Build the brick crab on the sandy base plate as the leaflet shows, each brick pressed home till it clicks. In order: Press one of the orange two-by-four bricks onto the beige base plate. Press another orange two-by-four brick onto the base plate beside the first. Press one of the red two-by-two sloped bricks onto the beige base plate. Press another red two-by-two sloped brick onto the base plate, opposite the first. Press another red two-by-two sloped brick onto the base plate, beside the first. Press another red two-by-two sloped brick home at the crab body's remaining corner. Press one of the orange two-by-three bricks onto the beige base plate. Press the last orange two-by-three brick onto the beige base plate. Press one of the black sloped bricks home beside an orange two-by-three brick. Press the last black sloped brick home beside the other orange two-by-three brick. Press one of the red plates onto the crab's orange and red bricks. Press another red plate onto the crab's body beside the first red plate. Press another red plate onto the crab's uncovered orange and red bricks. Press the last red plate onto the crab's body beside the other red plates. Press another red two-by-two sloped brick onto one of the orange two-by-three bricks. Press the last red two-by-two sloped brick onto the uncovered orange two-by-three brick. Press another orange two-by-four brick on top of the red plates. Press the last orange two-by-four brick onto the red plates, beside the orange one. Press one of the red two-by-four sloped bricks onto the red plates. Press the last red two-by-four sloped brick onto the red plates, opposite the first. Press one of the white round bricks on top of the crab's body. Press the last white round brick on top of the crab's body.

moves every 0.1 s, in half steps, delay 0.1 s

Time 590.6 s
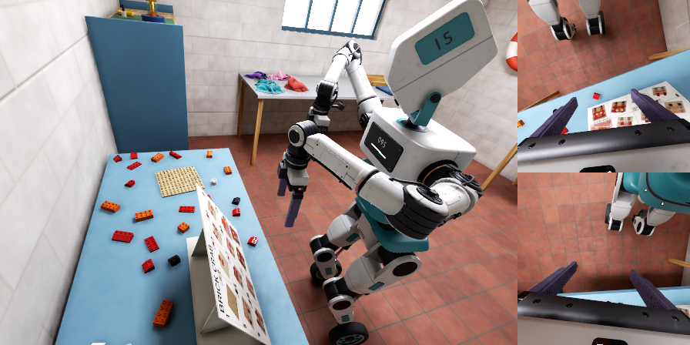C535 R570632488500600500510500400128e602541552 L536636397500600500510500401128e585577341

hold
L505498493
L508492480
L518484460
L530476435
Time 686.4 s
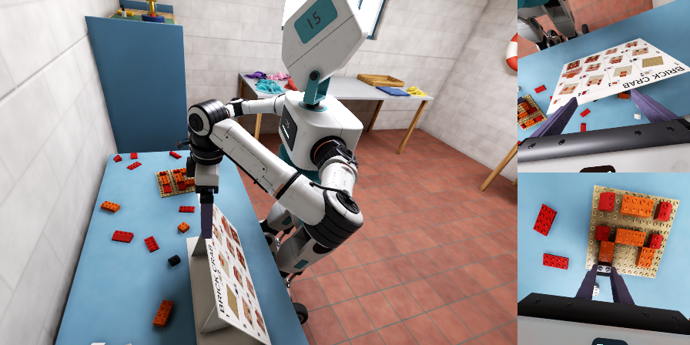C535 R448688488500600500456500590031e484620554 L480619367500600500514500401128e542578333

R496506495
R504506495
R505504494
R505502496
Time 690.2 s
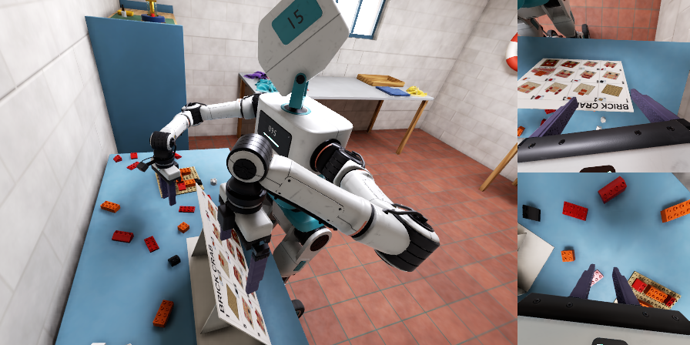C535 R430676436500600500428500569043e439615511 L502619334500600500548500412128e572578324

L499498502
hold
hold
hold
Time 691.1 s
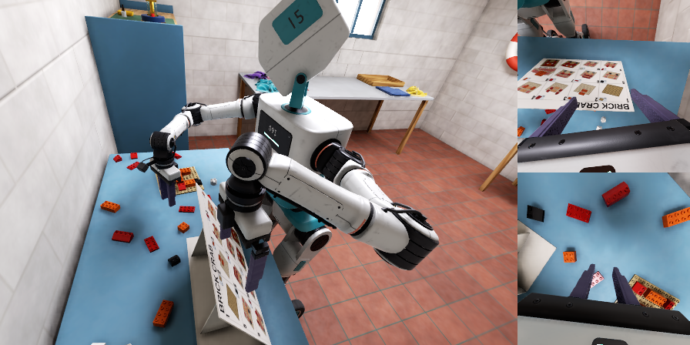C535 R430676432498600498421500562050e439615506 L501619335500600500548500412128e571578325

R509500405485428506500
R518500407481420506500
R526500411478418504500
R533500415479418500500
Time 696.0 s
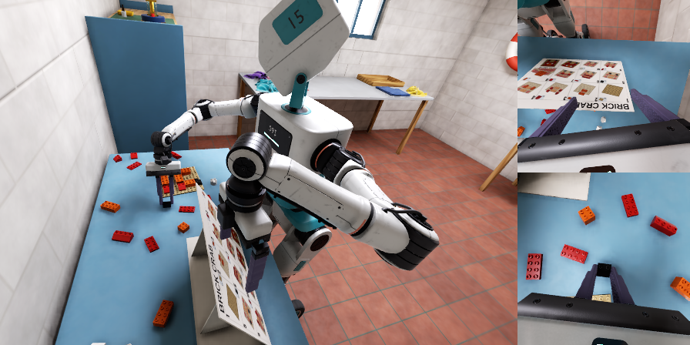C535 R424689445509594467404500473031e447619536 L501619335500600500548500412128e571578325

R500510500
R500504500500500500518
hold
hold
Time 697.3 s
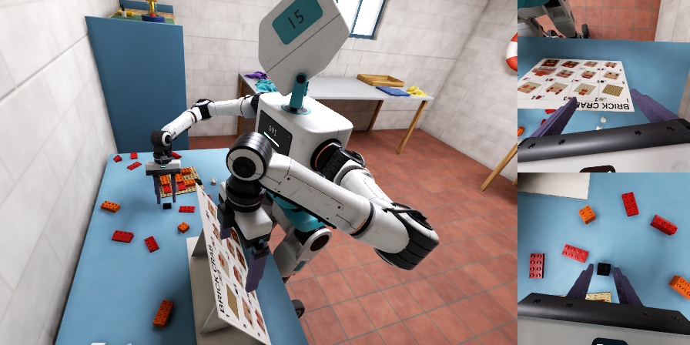C535 R424687445507596474404500473049e445618533 L501619335500600500548500412128e571578325

R498492501536500510500
R500496500521500506500
R500498500
hold
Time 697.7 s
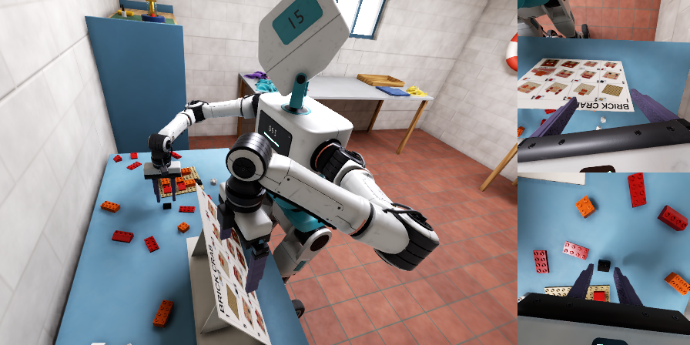C535 R424684445500600500404500473049e440615519 L501619335500600500548500412128e571578325

hold
hold
R500486500
R501476502500500500504
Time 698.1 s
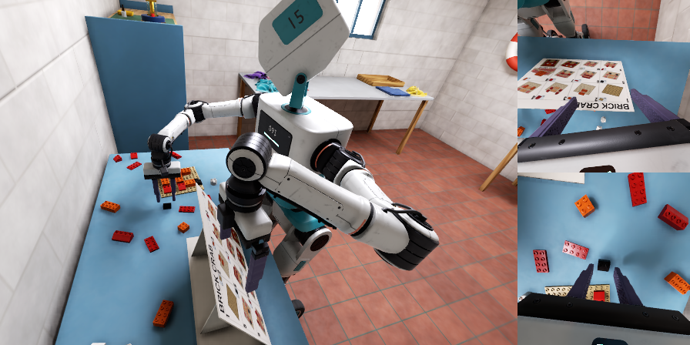C535 R424683446500600500404500473049e440615519 L501619335500600500548500412128e571578325

R501490502
R501514502
R500520500
R500516500
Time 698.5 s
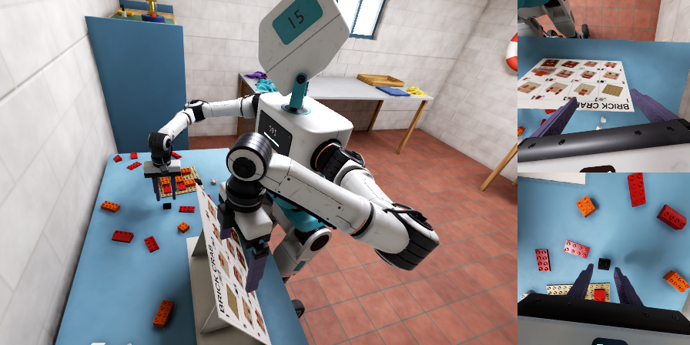C535 R424684446500600500404500473053e440615519 L501619335500600500548500412128e571578325

R500508500
R500504500
hold
hold
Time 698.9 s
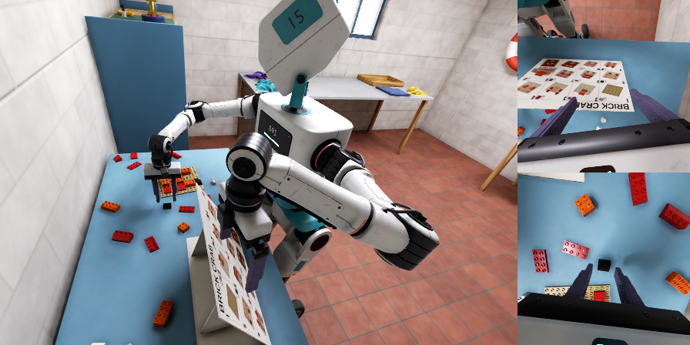C535 R424685446500600500404500473053e440615519 L501619335500600500548500412128e571578325

hold
R501510498500500500494
R501522498500498500500
R501528498
R499528498
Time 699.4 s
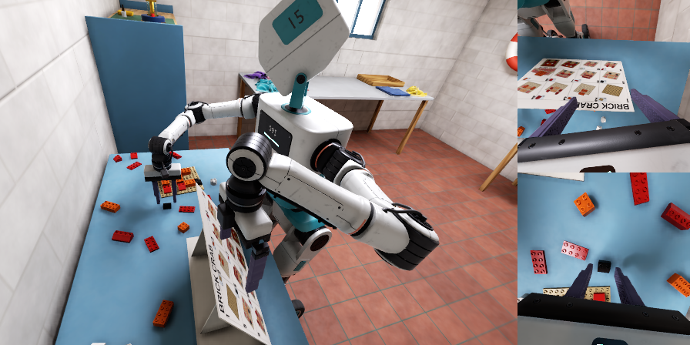C535 R424688445500600500404500472053e441617518 L501619335500600500548500412128e571578325

R498518501
R500506500500500500460
R500500500500500500460
R500500500500500500469
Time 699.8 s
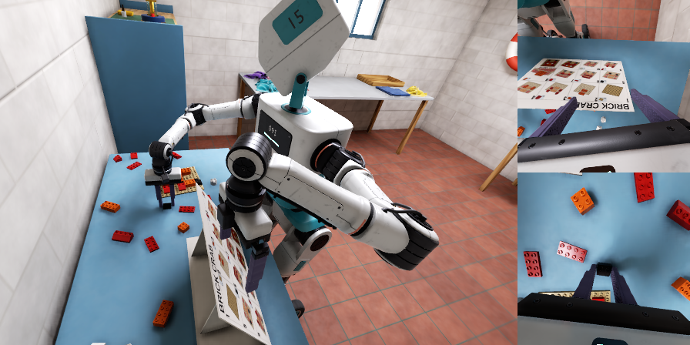C535 R424691445500600500404500472031e441618518 L501619335500600500548500412128e571578325

hold
R500498500
R500482500
R501462504500502500500
R504446520500508500500
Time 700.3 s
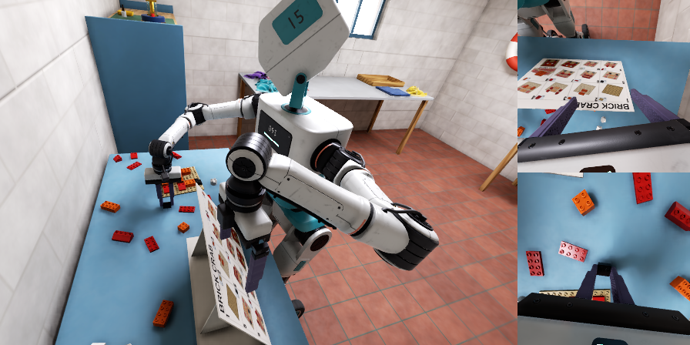C535 R424687446500600500404500473031e441616519 L501619335500600500548500412128e571578325

R510442539500516500500
R516458566499536498500
R521478590499558498500
R524494601501572498500
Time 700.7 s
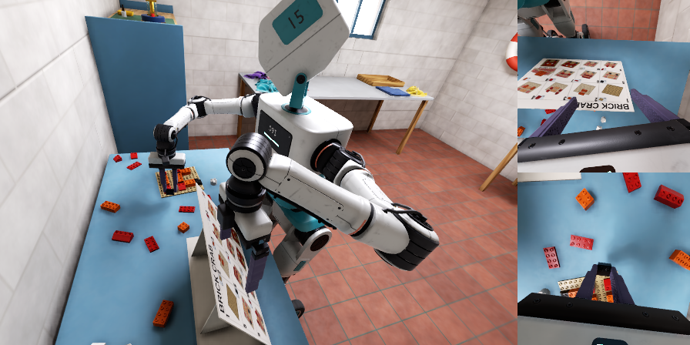C535 R427678460500600499400500500031e443612534 L501619335500600500548500412128e571578325

R522500602501578498500
R522502600502582499500
R523500599502582499500
R523500599499580498500
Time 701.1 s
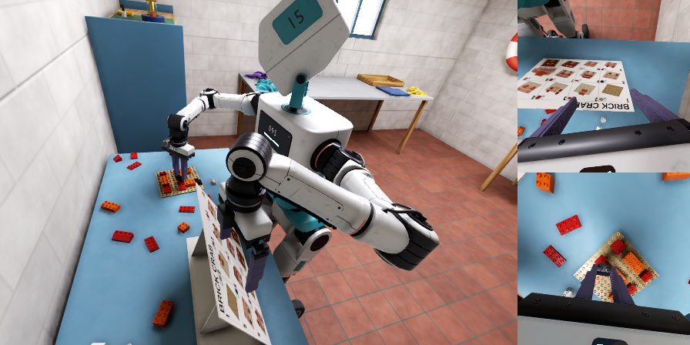C535 R432678482499600500419500559031e454608554 L501619335500600500548500412128e571578325

R522502602499574498500
R523506598502558499500
R519510586502540499500
R513516565500520500500
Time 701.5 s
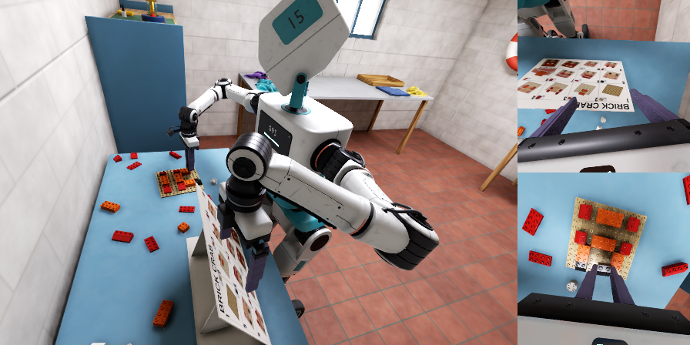C535 R437679503500600500453500589031e469598570 L501619335500600500548500412128e571578325

R509522543500506500500
R506520521
R501512504
hold
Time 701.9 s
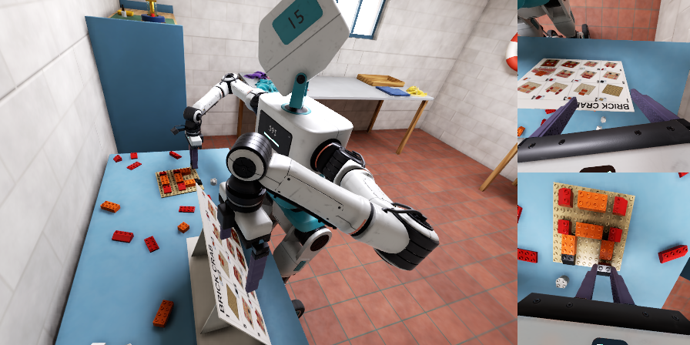C535 R438683509500600500456500590031e474595573 L501619335500600500548500412128e571578325

hold
hold
R500500500
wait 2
R498520501
R496538501
R492532500
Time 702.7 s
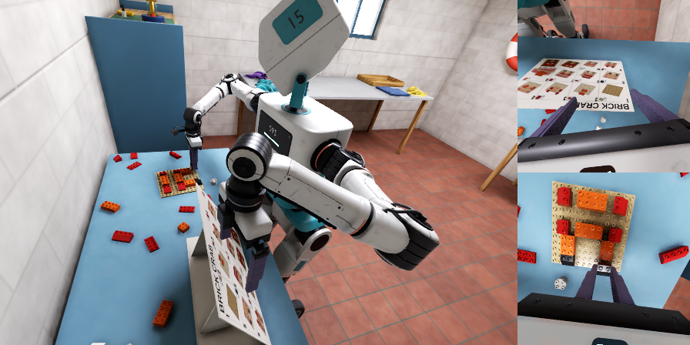C535 R438686509500600500456500590031e472597572 L501619335500600500548500412128e571578325

R490514501
R497506497
R502506493
R504504493
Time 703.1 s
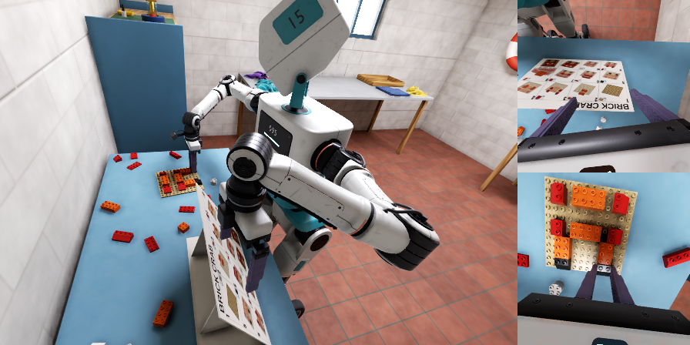C535 R437689509500600500456500590031e471598572 L501619335500600500548500412128e571578325

hold
R502510501
R501520504
R501520504
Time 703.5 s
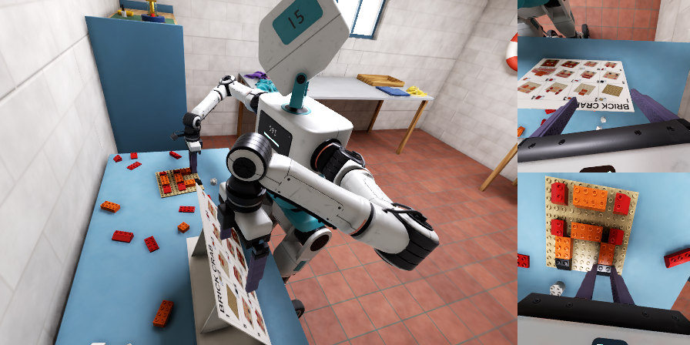C535 R437689509499600500456500590031e471598572 L501619335500600500548500412128e571578325

R501516504
hold
hold
R501508502501500498505
R501500502501500498512
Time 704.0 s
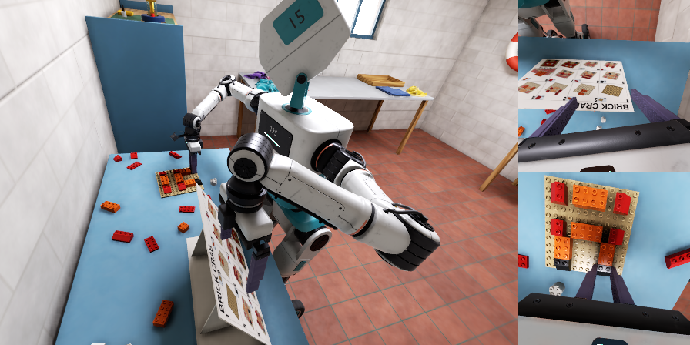C535 R437690509500600500456500590031e471598571 L501619335500600500548500412128e571578325

R500500500500500500500
hold
hold
R500496500
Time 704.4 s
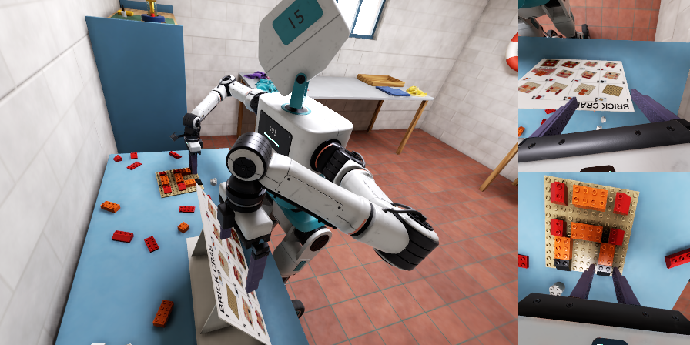C535 R437690509500600500456500590043e471598571 L501619335500600500548500412128e571578325

R500476500
R499456496
R498446471500492500500
R495448441500484500518
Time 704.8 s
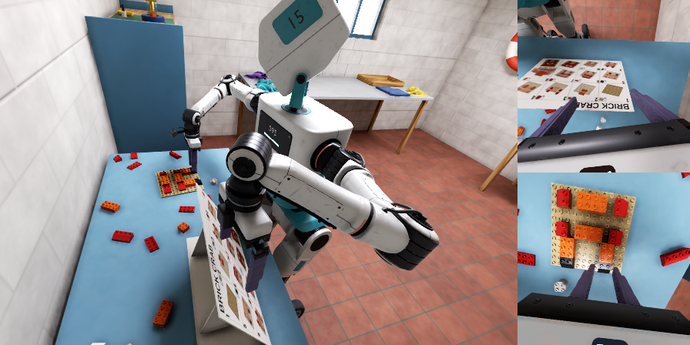C535 R437681506499600500454500589043e471597571 L501619335500600500548500412128e571578325

R491466413501472498500
R487486395502460499500e422548427
R487498387500450500500e422542413
R487500385500442500500
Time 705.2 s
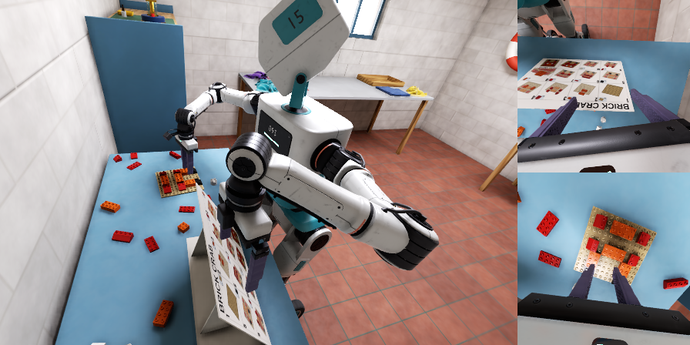C535 R435677484500600500430500571061e455607556 L501619335500600500548500412128e571578325

R488500384500438500500
R488500383498436501500
R488500383498434501500
R487500385498432501500
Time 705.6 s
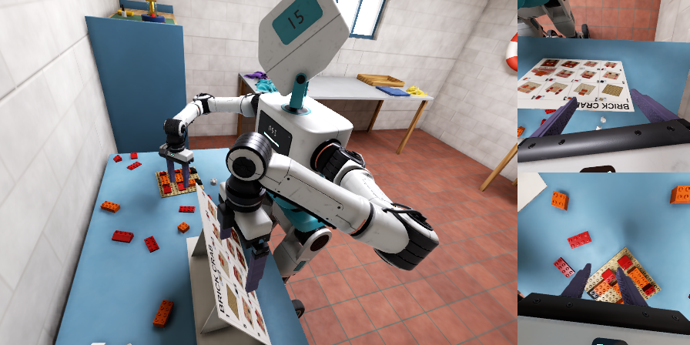C535 R432677458501600501404500529061e443613532 L501619335500600500548500412128e571578325

R487500385498432501500
R487500385498434501500
R486500383499436502500
R488500383499438502500
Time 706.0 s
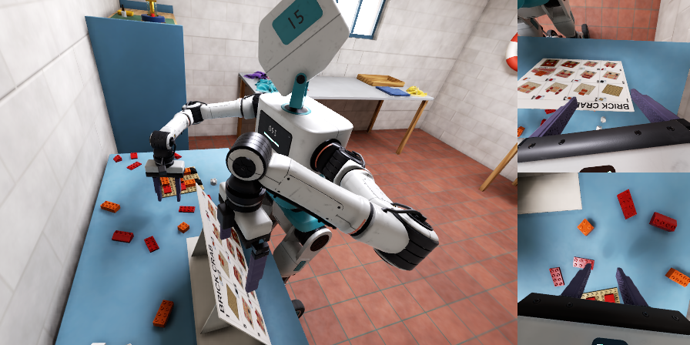C535 R429677435501600501401501484061e439614512 L501619335500600500548500412128e571578325

R488502384498444501500
R487502387498452501500
R487506393496462501500
R488514405496472501500
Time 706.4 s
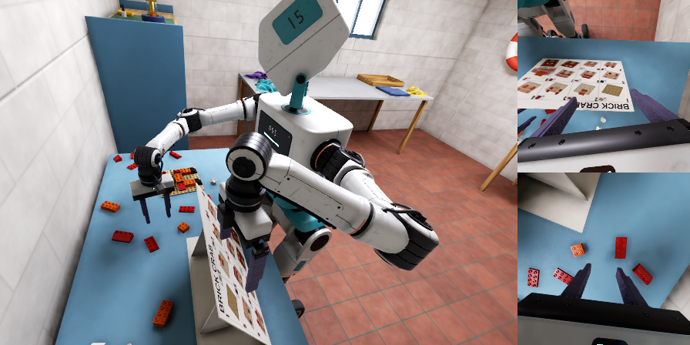C535 R427677407501600501418502443061e443611479 L501619335500600500548500412128e571578325

R490526430497486503500
R493538456499496502500
R494534479
R496520495
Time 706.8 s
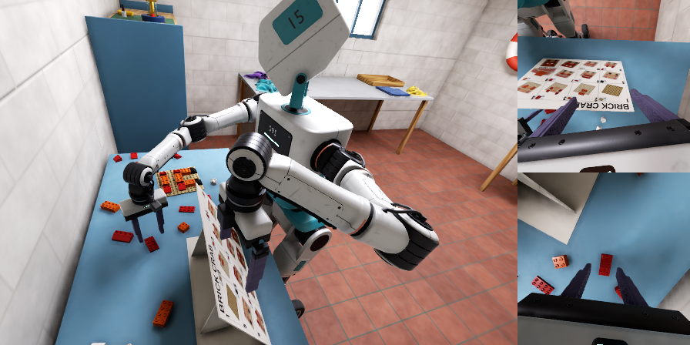C535 R425684396501600501422501437061e450611466 L501619335500600500548500412128e571578325

R498510501
hold
hold
hold
R498514501498502501486
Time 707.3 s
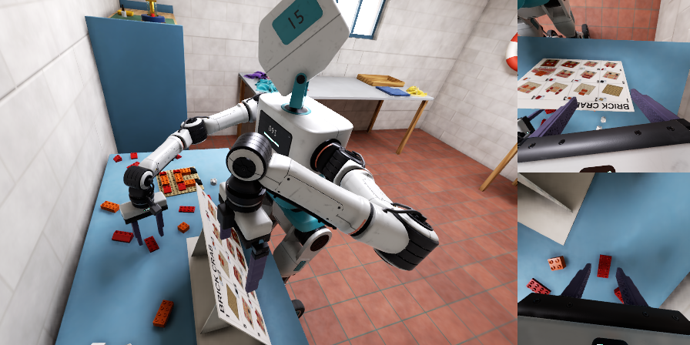C535 R425685396500600500422500438061e450612467 L501619335500600500548500412128e571578325

R496530501
R499538502
R500534500
R500522500
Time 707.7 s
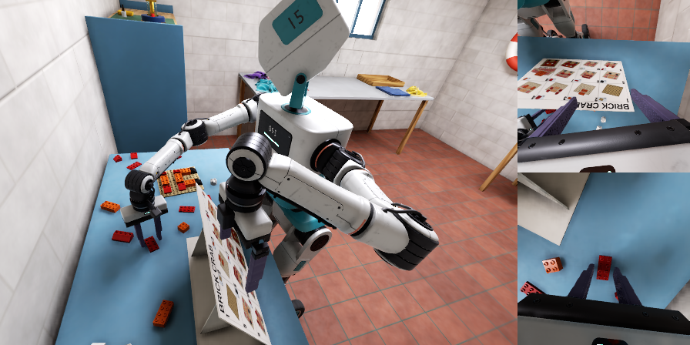C535 R425690396500600500421500438047e451614467 L501619335500600500548500412128e571578325

R500508500500500500460
R498502501500500500460
R499500498500500500469
hold
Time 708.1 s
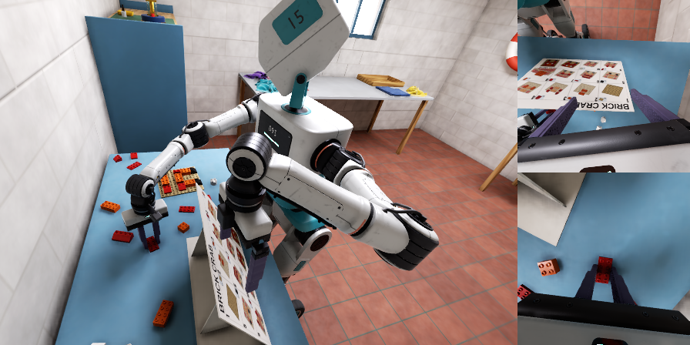C535 R425693396500600500421500438031e451616466 L501619335500600500548500412128e571578325

R500496500
R500476500
R499454504
R496442528500502500500
